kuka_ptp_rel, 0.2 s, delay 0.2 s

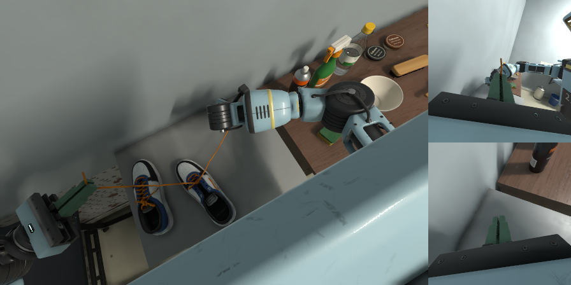R joints 98 30 -90 85 -135 101 120, 598 -275 68, 27 -56 -79, -91 -42 -1, 3. L joints 96 61 -67 99 -11 47 -80, 521 170 369, 12 -99 5, -99 -12 1, 3. Torso joints 440. Base. Camera 307 -37 744, 33 -11 -94, -59 -80 -11

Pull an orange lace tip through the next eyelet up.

R: PTP_REL {A1 0.01, A2 0.05, A3 0.00, A4 -0.07, A5 -0.01, A6 -0.08, A7 -0.09}
R: GRIP(6.0)
L: GRIP(6.2)
